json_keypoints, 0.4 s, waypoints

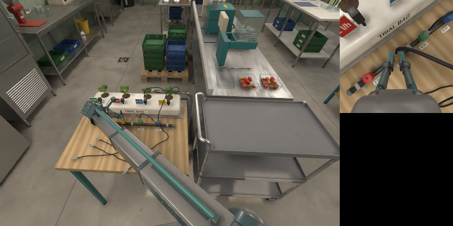R 802 366 101, 44 -47 -77, -73 -68 0, 12. Base. Camera 35 158 882, 69 -11 -72, -15 -99 0
{"arm": {"points": [749.7, 422.1, 192.9, 813.6, 376.4, 100.8, 790.5, 355.0, 100.9]}, "base": [0.0, 0.0, 0.000]}

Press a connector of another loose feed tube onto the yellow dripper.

{"arm": {"points": [748.7, 422.6, 178.8, 808.4, 373.0, 86.7, 793.7, 359.4, 86.7]}, "base": [-0.1, -0.2, 0.000]}
